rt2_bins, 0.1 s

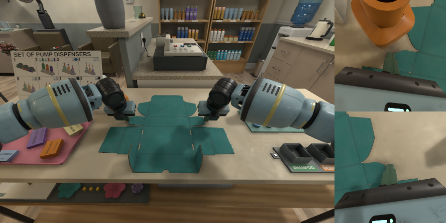R 686 -181 820, 40 -1 -92, -1 -100 0, 0. L 688 189 820, 42 0 -91, 0 -100 0, 0. Base. Camera 230 0 1224, 78 0 -62, 0 -100 0

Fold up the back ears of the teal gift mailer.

0 128 130 128 131 128 128 254 128 127 129 125 128 128 255 128 128 128
